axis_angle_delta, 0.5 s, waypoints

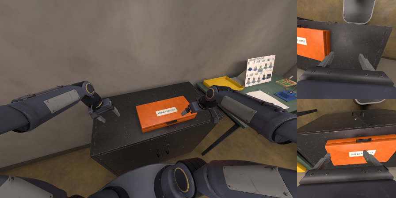R 332 -376 176, 35 1 -94, -1 100 1, 105. L 431 92 173, 0 -26 -96, -2 96 -26, 80. Base. Camera 50 -24 651, 68 -20 -70, -28 -96 0

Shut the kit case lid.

right position: -0.5 -4.7 2.2; rotation: -0.66 0.60 -0.46 0.3
left position: 0.0 0.0 0.0
base: 0.0 0.0 0.0
